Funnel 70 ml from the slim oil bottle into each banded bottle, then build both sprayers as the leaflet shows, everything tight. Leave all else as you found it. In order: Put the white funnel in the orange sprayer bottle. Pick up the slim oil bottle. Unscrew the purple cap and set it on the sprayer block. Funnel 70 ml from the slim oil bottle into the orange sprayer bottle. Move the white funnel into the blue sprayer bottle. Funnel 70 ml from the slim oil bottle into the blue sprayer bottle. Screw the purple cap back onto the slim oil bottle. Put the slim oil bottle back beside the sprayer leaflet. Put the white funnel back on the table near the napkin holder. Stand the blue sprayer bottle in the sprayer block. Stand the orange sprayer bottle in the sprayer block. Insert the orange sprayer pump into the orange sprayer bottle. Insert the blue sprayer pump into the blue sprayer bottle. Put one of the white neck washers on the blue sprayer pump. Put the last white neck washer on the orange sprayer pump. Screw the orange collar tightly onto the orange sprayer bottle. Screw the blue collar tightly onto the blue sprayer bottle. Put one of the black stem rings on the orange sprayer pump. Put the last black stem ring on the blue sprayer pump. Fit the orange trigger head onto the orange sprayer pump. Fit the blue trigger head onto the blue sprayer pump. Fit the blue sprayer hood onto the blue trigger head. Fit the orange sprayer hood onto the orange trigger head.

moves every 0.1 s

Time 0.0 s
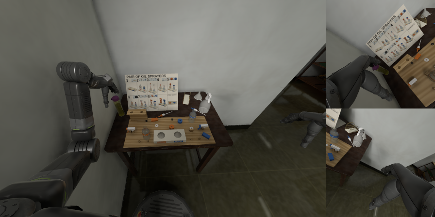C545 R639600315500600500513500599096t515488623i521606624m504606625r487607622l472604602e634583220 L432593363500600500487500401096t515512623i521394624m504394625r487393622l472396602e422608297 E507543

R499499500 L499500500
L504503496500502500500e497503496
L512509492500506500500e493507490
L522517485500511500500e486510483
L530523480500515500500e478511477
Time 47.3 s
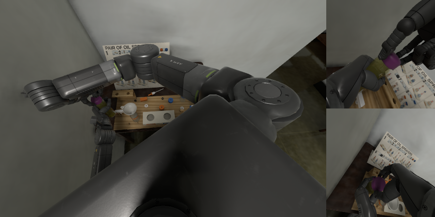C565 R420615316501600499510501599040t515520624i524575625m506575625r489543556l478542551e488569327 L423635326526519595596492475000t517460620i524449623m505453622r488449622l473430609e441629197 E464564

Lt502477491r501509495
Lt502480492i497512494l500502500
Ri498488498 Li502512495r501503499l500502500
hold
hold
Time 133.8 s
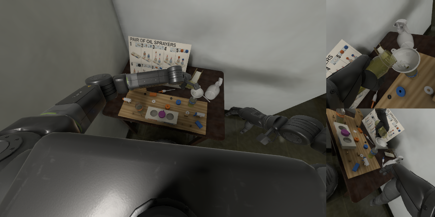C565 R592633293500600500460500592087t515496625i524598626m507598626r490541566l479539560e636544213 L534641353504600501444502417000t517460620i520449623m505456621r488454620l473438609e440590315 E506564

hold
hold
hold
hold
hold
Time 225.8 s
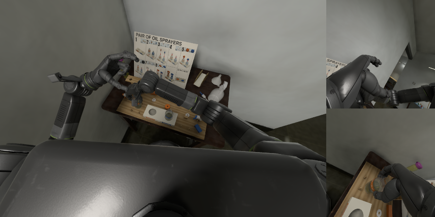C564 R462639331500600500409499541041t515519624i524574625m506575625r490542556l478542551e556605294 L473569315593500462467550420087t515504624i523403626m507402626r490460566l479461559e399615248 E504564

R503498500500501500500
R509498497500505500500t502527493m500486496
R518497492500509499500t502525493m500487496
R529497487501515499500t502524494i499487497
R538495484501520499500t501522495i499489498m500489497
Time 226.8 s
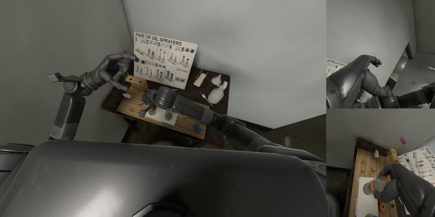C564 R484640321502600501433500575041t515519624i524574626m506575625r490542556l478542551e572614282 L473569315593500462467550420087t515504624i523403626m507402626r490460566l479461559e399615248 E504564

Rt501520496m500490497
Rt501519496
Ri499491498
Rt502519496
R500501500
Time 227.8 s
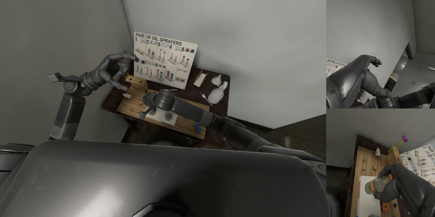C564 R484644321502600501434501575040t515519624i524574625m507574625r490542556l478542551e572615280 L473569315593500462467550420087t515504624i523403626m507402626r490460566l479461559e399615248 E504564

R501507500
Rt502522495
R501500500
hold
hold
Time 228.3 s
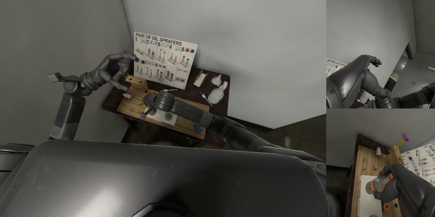C564 R484645321502600501434500575040t515519624i524574625m507574625r490542556l478542551e572616279 L473569315593500462467550420087t515504624i523403626m507402626r490460566l479461559e399615248 E504564

R501505500t502521496
R501509500500500501500
R501508500
Rt502516497i499492499m500492498
Rt501506499i500498499m500497499
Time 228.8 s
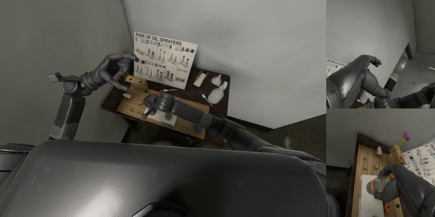C564 R483648321501600501434500575041t515518624i524574625m507574625r490542556l478542551e572616278 L473569315593500462467550420087t515504624i523403626m507402626r490460566l479461559e399615248 E504564

R501501500t500499500i500501500m500501500
Rt500499500i500502500m500502500
Rt500499500i500502500m500502500
Rt500498500i500503500m500503500
Rt500495500i500505500m500505500r500499501l500499501
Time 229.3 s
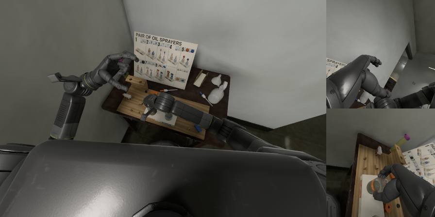C564 R484648321501600501434500575047t515515624i524577625m507578625r490542556l478542551e572617278 L473569315593500462467550420087t515504624i523403626m507402626r490460566l479461559e399615248 E504564

Rt500493500i500508500m500508500r500497503
Rr500498506l501498505
Rt500497500l501499504
Rl501498504
Rr500500502l500500504
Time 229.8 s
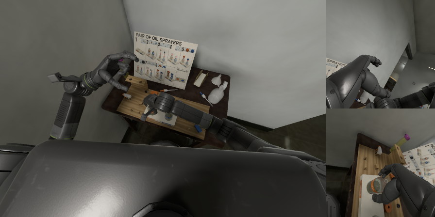C564 R484648321501600501434500575060t515509624i524584625m507585625r490540562l479539556e572617278 L473569315593500462467550420087t515504624i523403626m507402626r490460566l479461559e399615248 E504564

R501498500r500500502
R501492500r500500502l500500502
R501484500r500500502l501500501
R501476500r500500502
R500472500e497492512
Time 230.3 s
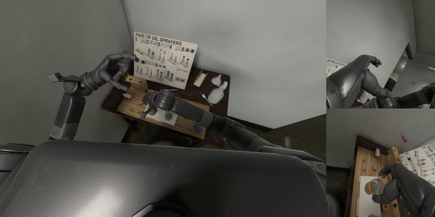C564 R484642321501600501434500575061t515509624i524584625m507585625r490540565l479539559e572616279 L473569315593500462467550420087t515504624i523403626m507402626r490460566l479461559e399615248 E504564

R501474500
R501478500
R501487500
hold
hold
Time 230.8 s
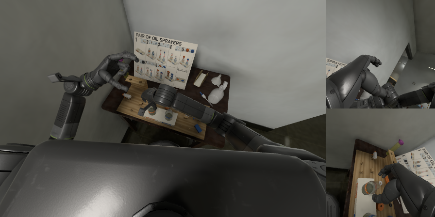C564 R484635321501600501434500575061t515509624i524584625m507585625r490540566l479539559e571613283 L473570315593500462467550420087t515504624i523403626m507402626r490460566l479461559e399615248 E504564

hold
Ri499501500m499499500
Rt500495501i498507501m499487496
Rt500488501i495514501m498467479
Rt500482499i494517499m499463461
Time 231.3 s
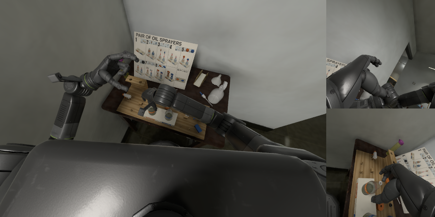C564 R484635321501600501434500575063t515500626i521596626m504560612r490540566l479539559e571613283 L473570315593500462467550420087t515504624i523403626m507402626r490460566l479461559e399615248 E504564

Rt500485497i493513497m501475457
Rt500491498
Rm501498488
Rm500499496
Ri500501500
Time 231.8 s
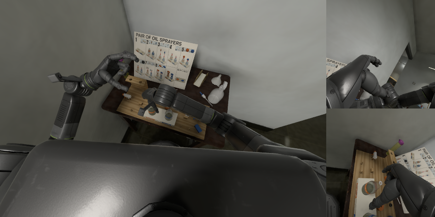C564 R484635321501600501434500575071t515488623i515605623m506543575r490540566l479539559e571613283 L473570315593500462467550420087t515504624i523403626m507402626r490460566l479461559e399615248 E504564

hold
hold
hold
R502502505501502499500t500510501i500488502 L491499491
R503505510501504497500t500515501i500483502 L480499482
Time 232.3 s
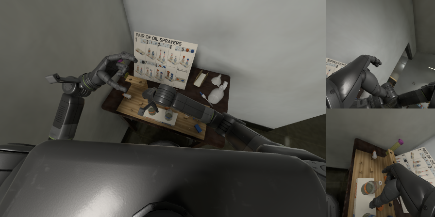C564 R484636322502600502435500576062t515494624i515599625m506543575r490540566l479539559e571613283 L471570313593500462468550420086t515504624i523403626m507402626r490460566l479461559e398615247 E504564

R505508517502507496500t500515501i500484501 L468499471
R506510522503508495500t500512500i500488500 L463499466
R507513527504510494500t500513500i500489500 L465499468
R507514529504510493500t500513500i500488500 L473499475500501501500
R508515530503511493500t500512500i500488500 L484499485
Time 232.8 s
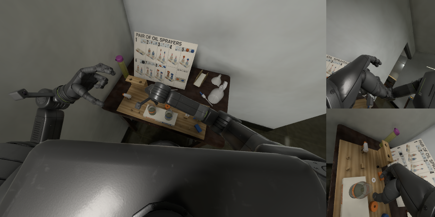C564 R487642335513599505447502585031t515515624i515578626m506543575r490540566l479539559e567612285 L455570300593501463467550420087t515504624i523403626m507402626r490460566l479461559e395611229 E504564

R508515531503510493500t500510500i500488500
R508516531504511493500t500509500i500495500
R508515530504510493500t500508500i500494500
R508515530504510493500t501503499i501493499m500501499e484493509
R507514530504510493500t501514496i502480495m500500498r500501498l500500498e482491510
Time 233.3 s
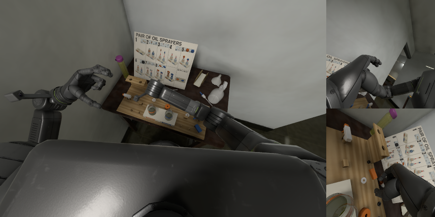C564 R491649350526596507463503593013t515526624i516565625m506543574r490540566l479539559e560610289 L454569299593501462467550420087t515504624i523403626m507402626r490460566l479461559e395610227 E504564

R508515530504511493500t500501499i500497499m500501500r500500501l500500501e481489512
R507515529504511493500t501512497i501491497m500500499r500500499l500500499e482484516
R507515529504510493500t499495502i498510502m500500501r500500501l500500501e482481518
R507513527503509494500e481481516
R506510521502507496500e482484512
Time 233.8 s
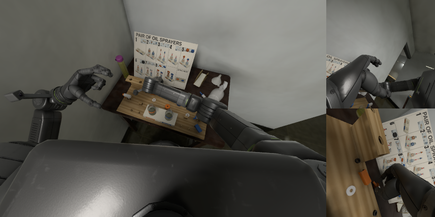C564 R495657363538592507480501598010t515529624i515565625m506543574r490540566l479539559e551602296 L454569299593500462467550420087t515504624i523403626m507402626r490460566l479461559e395610227 E504564

R504507515502506497500t500497501i500503501e485488508
R503503508
hold
hold
hold
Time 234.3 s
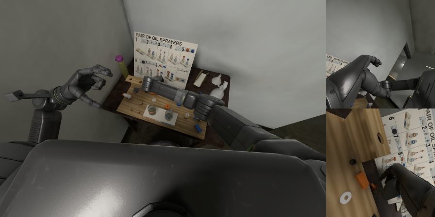C564 R496658367540591507484500599012t515527625i515566625m506543574r490540566l479539559e547599298 L455569299593501462467550420087t515504624i523403626m507402626r490460566l479461559e395610227 E504564

hold
R505510501e502499501
R509520501500499500500e504498502
R511523502e505496502
R509517501e503496503
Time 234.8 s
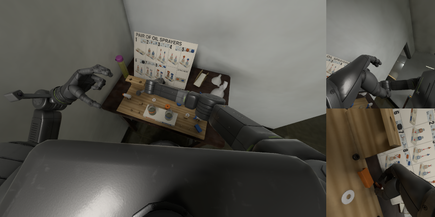C564 R499665367540591507483500599012t515527625i515566625m506543574r490540566l479539559e548599299 L455569299593501462467550420087t515504624i523403626m507402626r490460566l479461559e395610227 E504564

R506509501e502497502
Re501499501
Rt501504500i499498500
Rt501506500i500496500
Ri500495500
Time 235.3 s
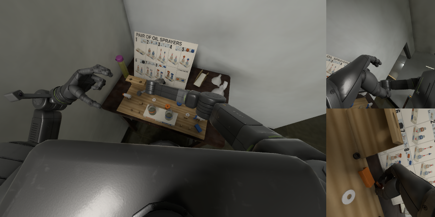C564 R499665367540591507483500599009t513529625i515564625m506543574r490540566l479539559e549598300 L455569299593501462467550420087t515504624i523403626m507402626r490460566l479461559e395610228 E504564

Rt502506500i501495500
Rt502506500i500495500
Rt502506500i500495500
Rt502507499i500495500
Rt503508499i501495500
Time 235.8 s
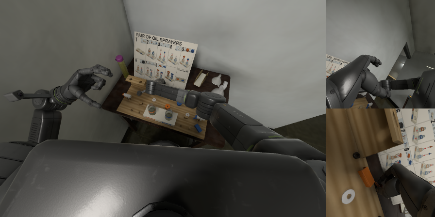C564 R499665367540591507483500599002t512533625i516556626m506543574r490540566l479539559e549598300 L455569299593501462467550420087t515504624i523403626m507402626r490460566l479461559e395610228 E504564

Rt503508499i501495500
Rt503507500i500495500
Rt503508499
Rt504507498i501495498
R502502501t504510496i501493497m500500498r500500498l500500498
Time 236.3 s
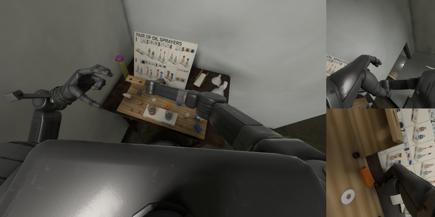C564 R499665367540591507483500599000t512536625i517551626m506543574r490540566l479539559e549598300 L455569299593501462467550420087t515504624i523403626m507402626r490460566l479461559e395610228 E504564

R500494500m500500497r500500497
R497484499i501496498m500500497l501500497
R493476498t503511497i501496498m500500497r500500497
R491475498t503510498i501495498m500500497r500500497l501501498
R493483498t503511498i501494498m500500497l500500498
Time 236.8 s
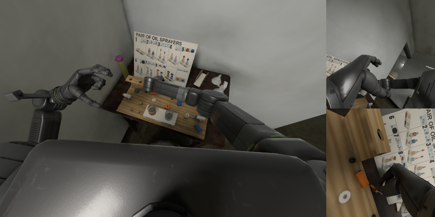C564 R496657367540591507483500599000t513538624i518547624m506543569r490540561l479540556e549596301 L454569299593501462467550420087t515504624i523403626m507402626r490460566l479461559e395610227 E504564

Ri501495498m500500497r500501497l500500498
Rt503508498i500499499m500501498r500501499l500501499
Rt503505499i499501500m500500501r500501501l500500501
Ri499501500m500500504r500500504l500500503
R501499500t503504500i500501501m500500505r500499504l500499503
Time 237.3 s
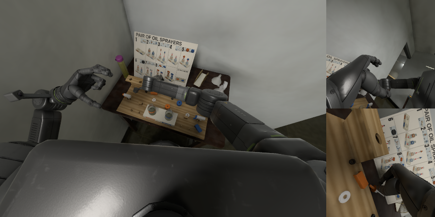C564 R496657366540591507483500599000t512539625i517549625m506544570r490541562l478540556e549595301 L455569299593501462467550420087t515504624i523403626m507402626r490460566l479461559e395610227 E504564

Ri500502501m500500504r500499503l500499503
Rt502504499i500501500m500500503r500500502
Rt502506498i500496499m500500501r500500501l501500500
Rt502506498i501495498m500500499r500500499
R501500499500499501500t502505498m500500498r500500498
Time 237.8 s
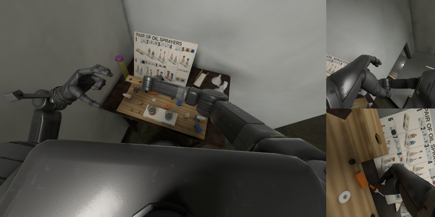C564 R496657367540591507483500599000t513541624i517552626m506544572r490540564l479539558e549595301 L455569299593501462467550420087t515504624i523403626m507402626r490460566l479461559e395610227 E504564

R502501498500496501500t502499500i500501500m500500499r500500499
R502502496500493500500t502490500i499511501m500500502r500500502l500500501
R502503495500492500500t502485500i498516500m500500503l500500502
R502503496500493500500i498513500
Rt500493500r500500501
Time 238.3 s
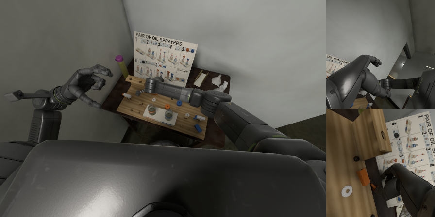C564 R496658365539591511473500596012t515528624i515566626m506544574r490540566l479539559e553596301 L455569299593501462467550420087t515504624i523403626m507402626r490460566l479461559e395610227 E504564

R501500499500498500500
hold
hold
R506510502
R510519503
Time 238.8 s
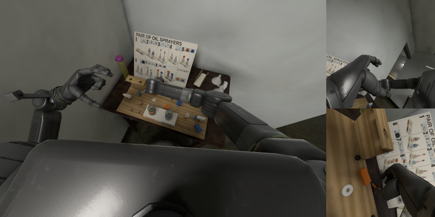C564 R497660365539591511472500596014t515527624i515567626m506544574r490540566l479539559e554597301 L454569299593501462467550420087t515504624i523403626m507402626r490460566l479461559e395610227 E504564

R511522503e499504497
R508517502
R505510501
hold
Rt502503500i500496500
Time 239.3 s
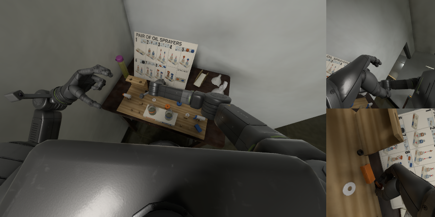C564 R499666367539591512472500596013t513527624i515567626m506544574r490540566l479539559e554598300 L455569299593501462467550420087t515504624i523403626m507402626r490460566l479461559e395610228 E504564

Rt502505500i500494500
Ri500494500
R504504501i501494500
Rt503506500i501494500
Ri501494500
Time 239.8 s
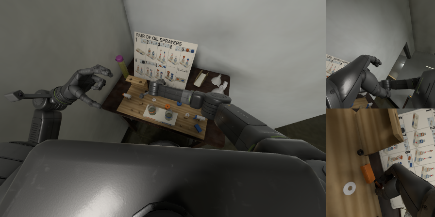C564 R499665366539591511472500596007t513529625i516557626m506544574r490540566l479539559e554598300 L455569299593501462467550420087t515504624i523403626m507402626r490460566l479461559e395611228 E504564

Rt502506500i500494500
Rt502508499i500495499
Rt503508499
Rt503508499i500497499
Rt503507500
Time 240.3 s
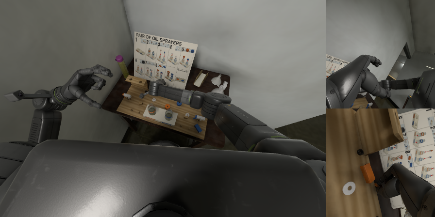C564 R500666367539591511472500596000t512532625i517552625m506544574r490540566l479539559e554598300 L454569299593501462467550420087t515504624i523403626m507402626r490460566l479461559e395610228 E504564

Rt503506500i500499500
R502502501t504507498i501496499m500500499
R501494500t504509497i501493497m500500497r500500498l500500498
R498485499r500500497
R493477498t502508498i501492497m500500497l501500497
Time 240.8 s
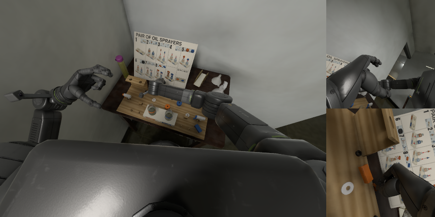C564 R499662366539591511472500596000t514538624i517548624m506544572r490540564l479539558e555598300 L454569299593500462467550420087t515504624i523403626m507402626r490460566l479461559e395610227 E504564

R491476497t502507498m500500497r500500497
R494483498t502509498i501493498m500500497r500500497l501500498
R498492499t502510497i501492497m500500497r500500497l500500498
Rt502511497i502490496m500500497r500500497l500500498
Rt502511496m500500497r500500497l500501498
